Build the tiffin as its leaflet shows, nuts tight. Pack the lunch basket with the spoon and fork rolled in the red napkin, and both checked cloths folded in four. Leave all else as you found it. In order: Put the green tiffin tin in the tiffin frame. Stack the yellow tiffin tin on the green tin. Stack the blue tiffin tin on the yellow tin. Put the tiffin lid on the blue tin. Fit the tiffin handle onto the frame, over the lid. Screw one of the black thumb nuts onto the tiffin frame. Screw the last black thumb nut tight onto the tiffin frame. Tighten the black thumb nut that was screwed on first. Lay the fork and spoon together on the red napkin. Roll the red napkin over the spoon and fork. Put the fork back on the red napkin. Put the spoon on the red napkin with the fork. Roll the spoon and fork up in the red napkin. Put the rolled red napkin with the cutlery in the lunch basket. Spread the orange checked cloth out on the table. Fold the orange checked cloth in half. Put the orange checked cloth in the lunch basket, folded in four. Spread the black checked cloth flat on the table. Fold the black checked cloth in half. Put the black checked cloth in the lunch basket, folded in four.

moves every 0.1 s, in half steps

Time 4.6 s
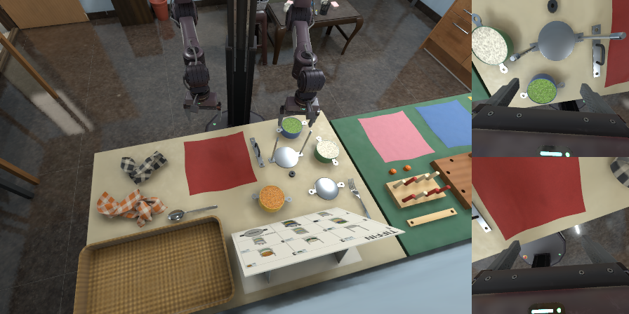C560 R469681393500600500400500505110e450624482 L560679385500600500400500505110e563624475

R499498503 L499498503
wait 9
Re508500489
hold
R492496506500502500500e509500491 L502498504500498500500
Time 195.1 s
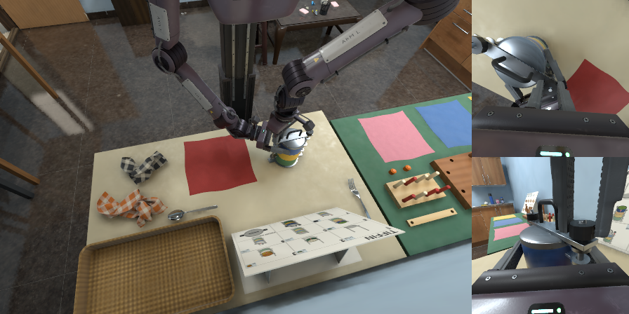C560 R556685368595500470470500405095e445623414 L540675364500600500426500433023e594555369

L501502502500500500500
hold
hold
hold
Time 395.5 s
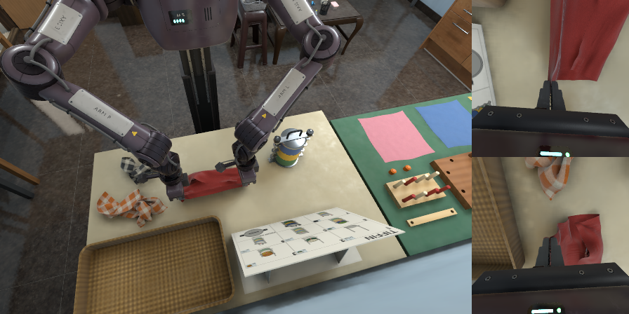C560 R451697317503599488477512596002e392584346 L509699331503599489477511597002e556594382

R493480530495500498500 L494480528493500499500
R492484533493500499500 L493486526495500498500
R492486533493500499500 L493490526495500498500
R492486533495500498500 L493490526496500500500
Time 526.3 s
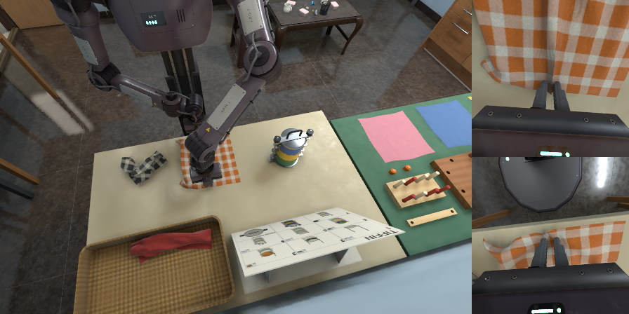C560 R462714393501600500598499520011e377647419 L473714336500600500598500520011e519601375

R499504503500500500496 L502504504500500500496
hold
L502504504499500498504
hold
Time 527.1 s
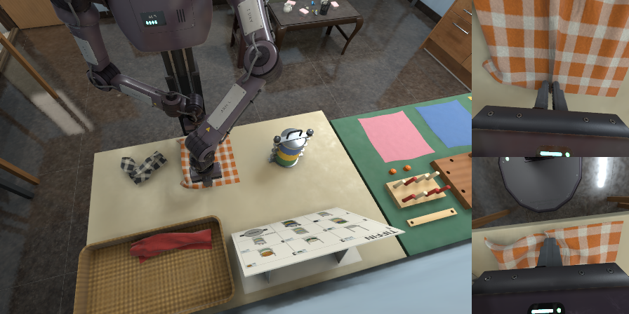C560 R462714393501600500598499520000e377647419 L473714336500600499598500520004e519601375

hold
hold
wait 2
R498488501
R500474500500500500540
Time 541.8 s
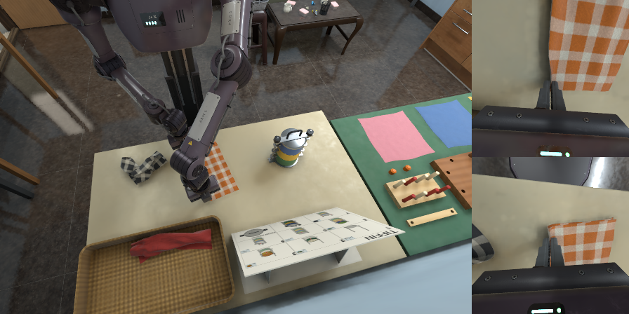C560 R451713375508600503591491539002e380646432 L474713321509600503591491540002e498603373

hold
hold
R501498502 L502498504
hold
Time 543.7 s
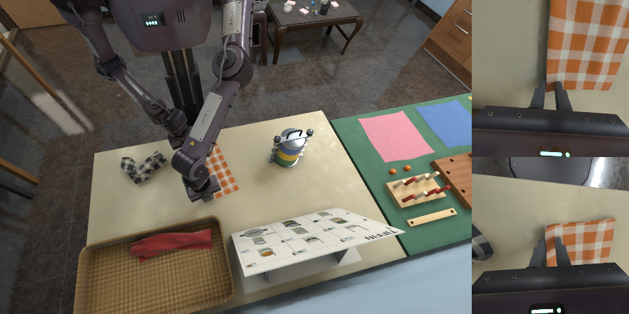C560 R451713375508600503591491539016e380646432 L474712320508600503592492539016e499604374

L503500505e498522510
Le500520509
Le500518509
Le500518509
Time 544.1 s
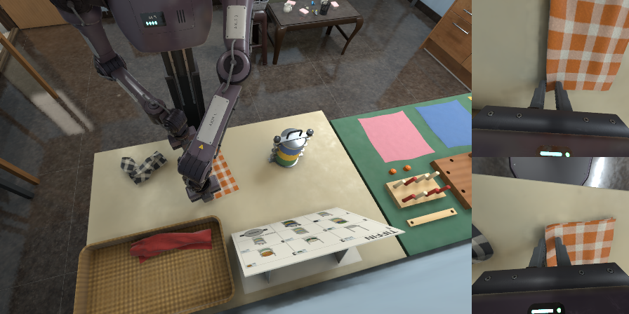C560 R451713375508600503591491539016e380646432 L475713321508600503591491540016e500608376

Le501518511
Le503518510
Le503518510
Le504518512
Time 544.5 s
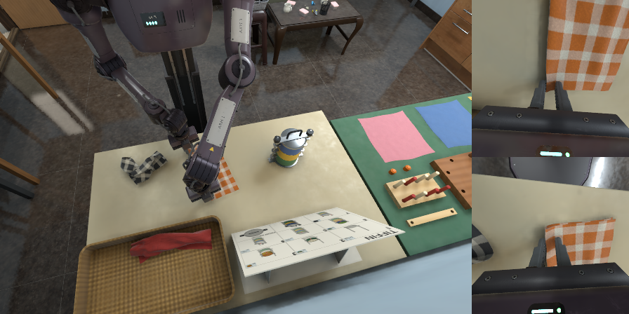C560 R451713375508600503591491539016e380646432 L475713321508600503591491540016e501612378

Le504520513
Le504522513
Le503522516
Le503522516
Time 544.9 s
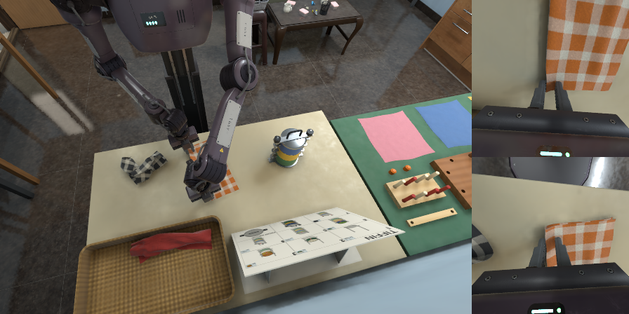C560 R451713375508600503591491539016e380646432 L475713321508600503591491540016e503617382

Le503524519
Le502526521
R497498499 L496498502e495518516
R489500496 L487498497e486504503
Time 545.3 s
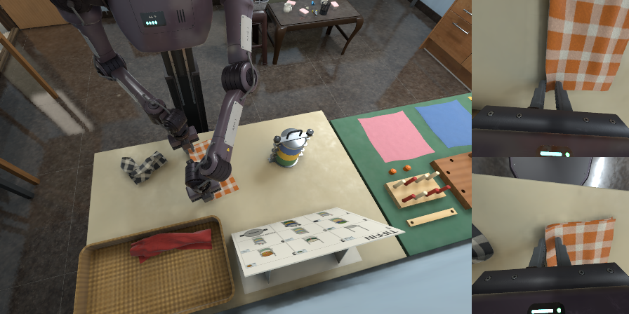C560 R451713375508600503591492539016e380646432 L475713321508600504591491540016e503623386

R482500495 L481498494e480492492
R479498495 L479498495
R481498494 L479498495
R480500492 L481498494
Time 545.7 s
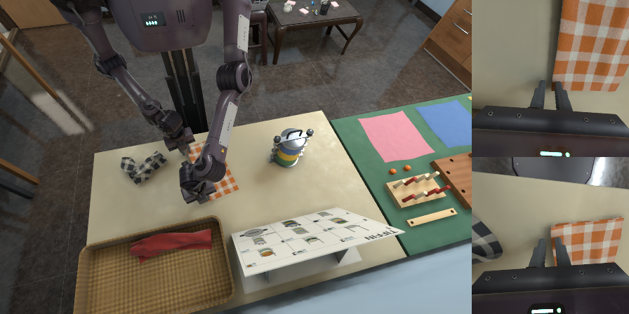C560 R447713373508600503591491540016e380645435 L470713319508600504591491540016e499621384

R484490495500500500504 L485488496500500500504
R493468499 L493466499
R501454502 L498450501
R502450504 L502448504
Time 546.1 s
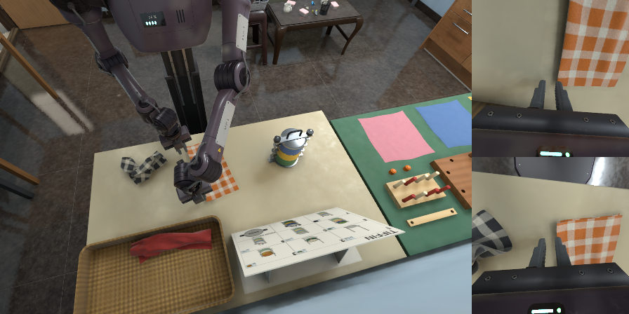C560 R445707372508600503591491540017e381645438 L468707318508600503591491539020e498620383

R501458502 L503458505e506504504
R501478502 L502478504e498518514
Le494526523
Le491528527
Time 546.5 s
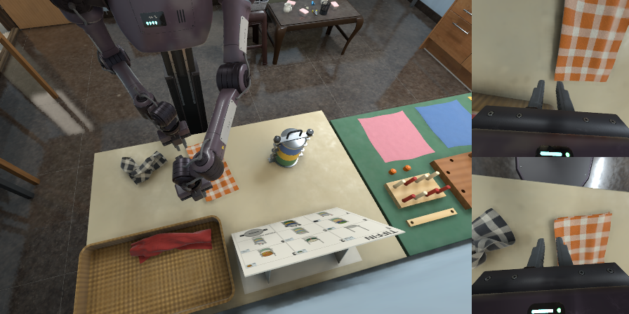C560 R445701372508600503591491540020e383645439 L468701318508600504591491540020e499624387

R498500501 Le492528529
Le492528529
L501498502e491524527
Le491522527
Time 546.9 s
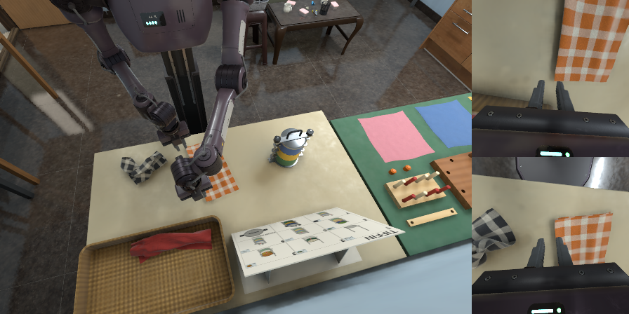C560 R445701372508600503591491540020e383644439 L468701318508600504591491540020e496630393

R503498501500500500524 L501498502497498499524e492520524
R503494496500512500500 L510494515498488501500e500524531
R502488490501526502500 L524488531496476502500
R500484487500532504500e495504480 L532484538496468502500
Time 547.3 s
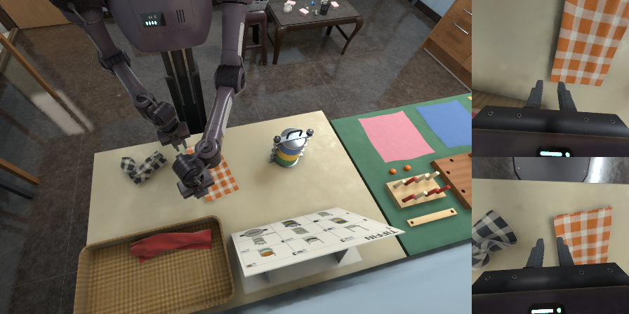C560 R445700371508600503595492530030e383645438 L471700321507600503587492548033e496636402

R501482488500534504500 L534484537497466504500
R500484487500534504500 L533484535497466504500
R502484486500534504500 L534484537496466502500
R500484487500532504500 L532484538498466501500
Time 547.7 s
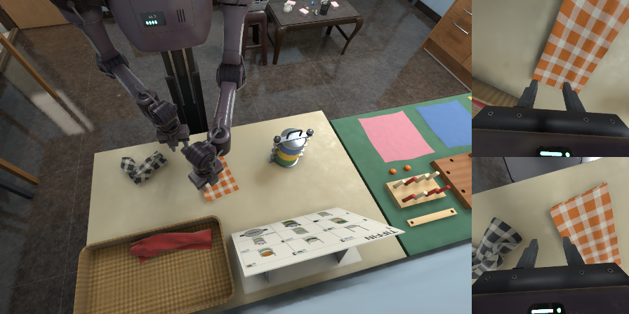C560 R445697367505600501600495504044e382646434 L478697329504600502572496570044e496642413

R500484487500532504500 L532484538499466503500
R500484487500534504500 L532484538497466504500
R500484487499534503500 L532484538496466502500
R500484487499534503500 L533484535498468501500
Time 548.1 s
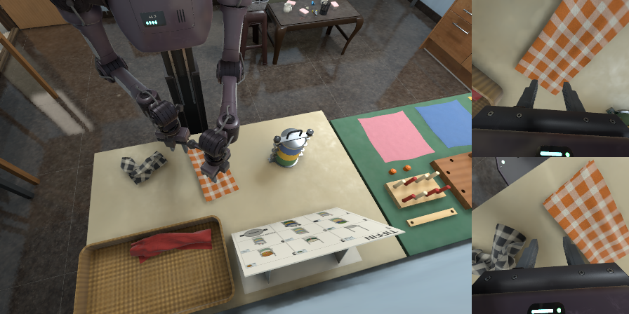C560 R445693364502600500598498479044e382647429 L485693337501600501551499586044e495646424

R502484486500532504500 L531484536499468503500
R509488487500532504500 L519488533498466501500
R517492485500534500500 L502494530498466501500
R522494482500534500500 L494496529500466500500
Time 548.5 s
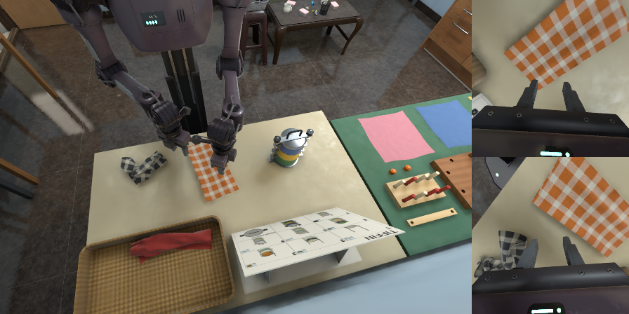C560 R447691360500600500589500454044e383648424 L489691344500600499527501596044e494647432

R525496483500534500500 L494496529500466500500
R523496484500532500500 L496496529500468500500
R523494484500532500500 L495496531500468500500
R522494482500534500500 L494494529500466500500
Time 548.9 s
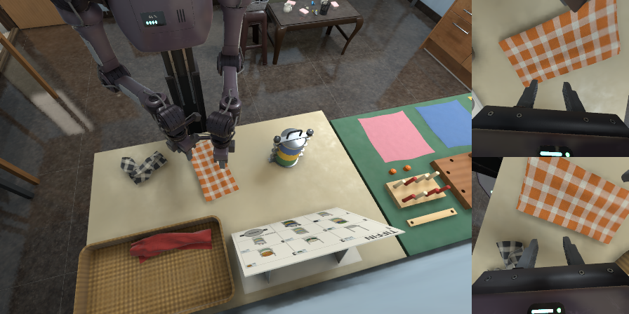C560 R452690356500600500574500433044e387648417 L488690350500600499501501600044e494648439

R522496482500534500500 L494496529502466499500
R522496482500534500500 L494496529502466499500
R523494484500534500500 L494494529500468500500
R523494484500532500500 L494496529500468500500
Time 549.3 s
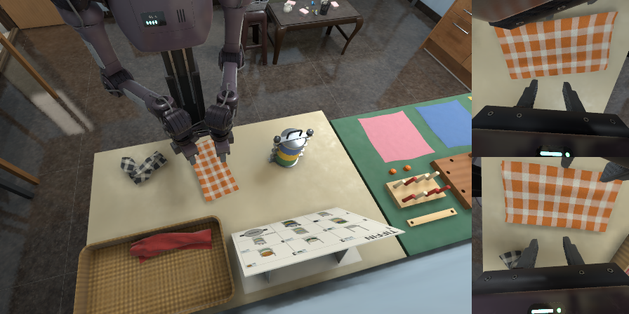C560 R458689352500600501554501416044e392648412 L487689357500600500475500597044e496648445

R523494484497532499500 L494496529500468500500
R514496488497522499500 L496496520500478500500
R505498497500508500500
hold
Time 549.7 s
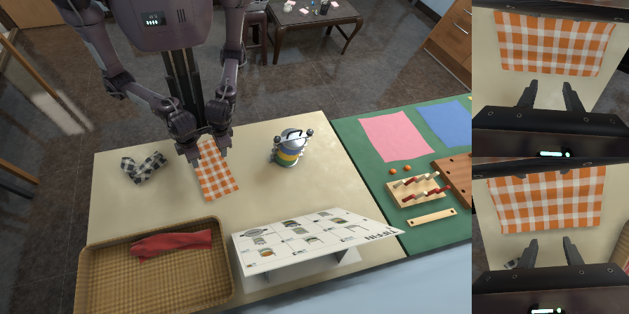C560 R461689349500600500539500408044e395648408 L487689360500600500460500592044e498648449

L498500501500500500500
hold
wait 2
R496500502 L499500503
hold
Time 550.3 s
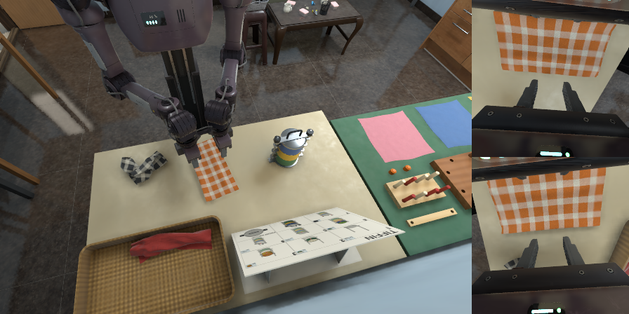C560 R461689349500600500540500408044e394648408 L487689360500600500460500592044e497648449

hold
R499498503
hold
R499508503 L498510501
R502536504 L497536499
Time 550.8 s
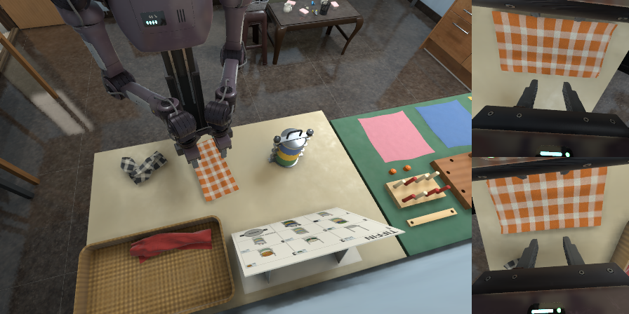C560 R461690349500600500540500408044e394648409 L487691360500600500460500592044e498648449

R502558504 L498556501500502500500
R502564504500502500500 L498564501
R502564504 L498566501498502501500
R500564504 L498564501
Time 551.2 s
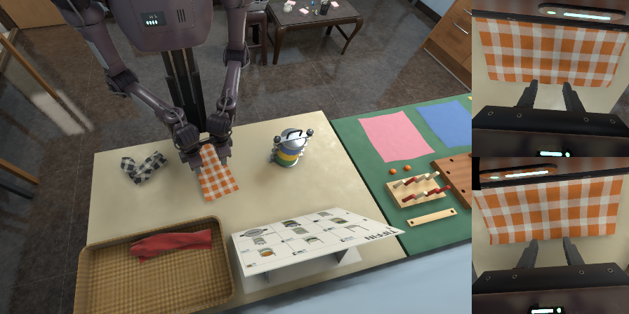C560 R461705350500600501539501408044e396648411 L486706360500600500461500592044e501648449

R500556504 L496554502500502500500
R501534502 L498534501
R500516500 L498516501
R498510501 L498510501
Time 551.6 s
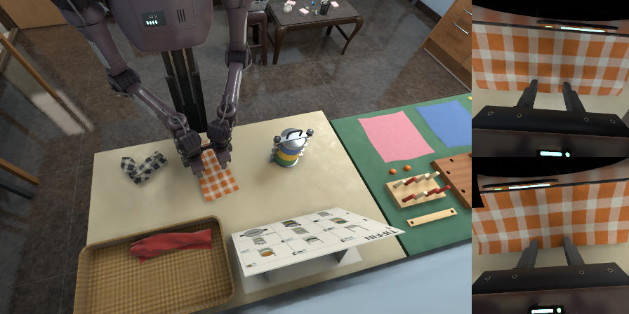C560 R462712350500600500539500408044e397648412 L486713360500600500462500592044e503648448

R498510501 L498510501
R498510501 L498510501
R500508500 L501508502
R499504503 L501504502
